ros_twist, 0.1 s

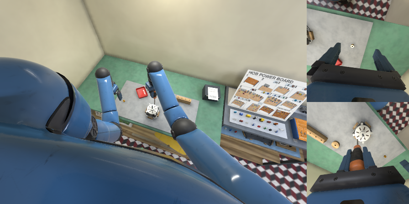R 494 211 237, 0 0 -100, -83 56 0, 30. L 400 480 164, 0 0 -100, -10 99 0, 94. Base. Head 25 60. Camera 90 28 912, 45 21 -87, 43 -90 0

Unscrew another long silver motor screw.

right_twist: {linear: {x: -0.003, y: 0.062, z: -0.002}, angular: {x: -0.02, y: 0.02, z: -2.01}}
right_gripper: {position: 0.024}
left_twist: {linear: {x: 0.000, y: 0.000, z: 0.000}, angular: {x: 0.00, y: 0.00, z: 0.00}}
left_gripper: {position: 0.094}
cmd_vel: {linear: {x: 0.000, y: 0.000}, angular: {z: 0.00}}
head: {pan: 0.00, tilt: 0.00}
